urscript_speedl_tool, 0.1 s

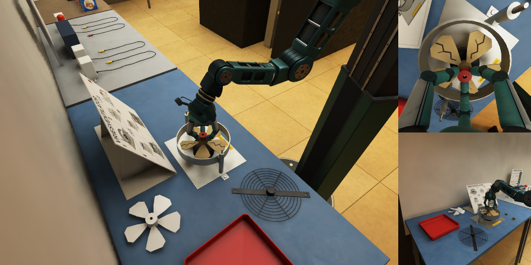R -10 616 579, 0 100 0, 86 0 52, 26, tips 0 -21 153, 19 11 153, -18 10 153. Base. Camera 717, -3 72 69, 100 4 0

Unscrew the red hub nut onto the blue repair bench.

speedl(in_tool([0.000, 0.000, 0.000, 0.00, -0.01, -0.17]), a=5)
rq_move(240)
set_thumb([0.000, 0.017, -0.003])
set_index([-0.020, -0.008, -0.007])
set_middle([0.019, -0.012, -0.006])
set_base([0.000, 0.000, 0.00])
